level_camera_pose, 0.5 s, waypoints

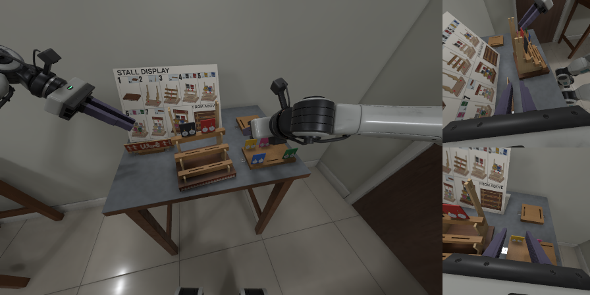R 115 315 410, -17 66 73, 97 0 22, 53. L -297 275 395, 70 70 15, 21 0 -98, 20. Base. Head 1 44. Camera 1247, 0 69 72, 100 0 0
R529579352483566573597500522053 L426569349570570515521500402020 B500500500 E500500

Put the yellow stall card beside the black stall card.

R530591357484566574598500521053
